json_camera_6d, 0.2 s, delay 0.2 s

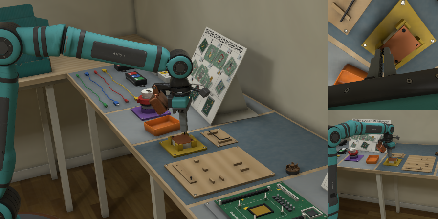R 67 62 1843, 9 93 36, -20 37 -91, 5. Camera 763, -8 -93 -35
{"arm": {"position": [0.067, 0.062, 1.843], "rotation": [0.976, -0.006, -0.219, -0.202, 0.366, -0.908], "gripper": 0.005}}

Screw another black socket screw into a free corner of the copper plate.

{"arm": {"position": [0.068, 0.070, 1.845], "rotation": [0.976, -0.006, -0.219, -0.202, 0.366, -0.908], "gripper": 0.000}}
